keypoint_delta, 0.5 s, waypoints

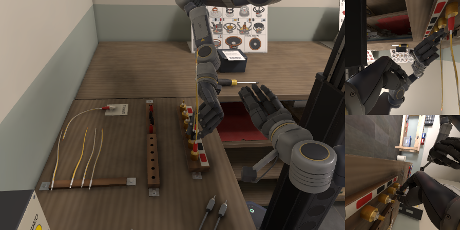R 72 429 555, -60 61 -51, 65 0 -76, 3, tips 14 34 124, 16 60 126, 7 45 63, -10 42 56, -22 41 51. L 183 297 543, -46 -46 76, -39 -66 -64, 0, tips 15 -41 123, 22 -51 126, 4 -50 125, -12 -51 122, -27 -53 109. Base. Camera 493, 2 56 83, 100 -3 0

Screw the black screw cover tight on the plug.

R418499535642500414669500452t501496500i499504500m500499505r500500502l500499503 L499500499501500500501500500t501497500i499503499m499501500r500500500l500500500 B500500500
